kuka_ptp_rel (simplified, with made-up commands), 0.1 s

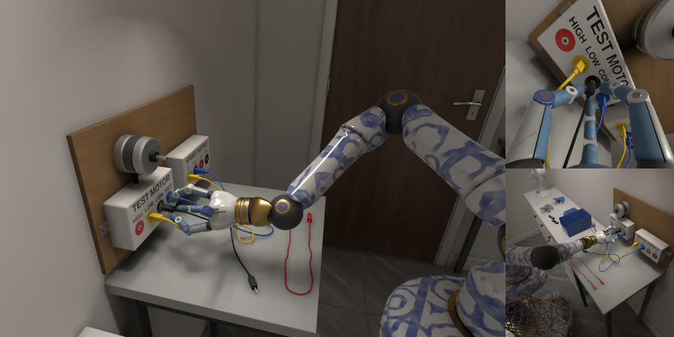R joints 42 69 60 118 -14 -50 11, 685 130 113, 92 35 -15, 38 -79 48, 27, tips 0 -19 146, 22 13 147, -17 10 147. Torso joints 523. Camera 206 516 505, 52 -74 -43, -81 -58 2

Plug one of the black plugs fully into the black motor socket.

PTP_REL {A1 0.01, A2 0.43, A3 -0.16, A4 0.07, A5 -0.71, A6 -0.73, A7 -0.02}
GRIP(23.2)
SET_index({index_x -1.2, index_y -0.7, index_z 0.0})
